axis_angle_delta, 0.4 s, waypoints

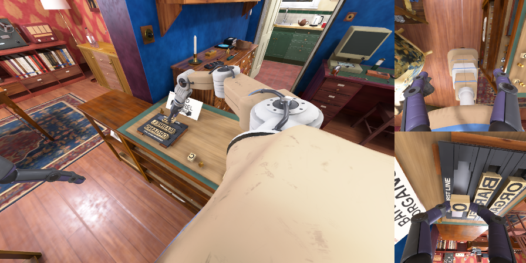R 532 -533 81, 42 3 -91, -6 100 0, 31, tips 0 -25 146, 0 22 146. L 346 30 339, 0 0 -100, 0 -100 0, 126, tips 0 75 146, 0 -74 147. Base. Head -58 45. Camera 63 -72 611, 37 -60 -71, -85 -53 0

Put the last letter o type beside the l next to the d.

right position: 0.9 -0.1 -1.2; rotation: -0.11 -0.06 -0.99 3.5; gripper: 1.6; thumb: 0.0 1.2 -0.4; index: 0.0 -1.8 -0.6
left position: 0.0 0.0 0.0
base: 0.0 0.0 0.0
